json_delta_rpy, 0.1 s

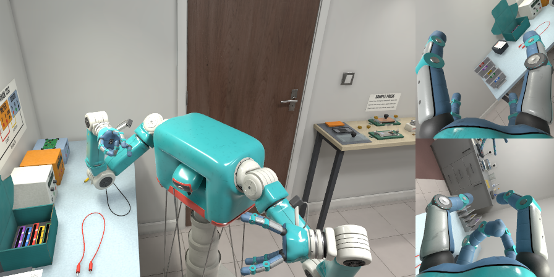R 347 -59 382, 14 98 -16, 93 -8 35, 50, tips 0 -32 123, 32 0 123, 0 32 123, 17 0 79. L 341 472 394, 58 -80 -15, -79 -60 13, 126, tips 0 73 123, 73 0 123, 0 -73 123, -73 0 123. Base. Camera 776 765 914, -63 -62 -46, -72 70 4

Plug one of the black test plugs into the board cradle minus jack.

{"base": {"forward": -0.6, "left": 1.8, "turn_left": -2.8}}
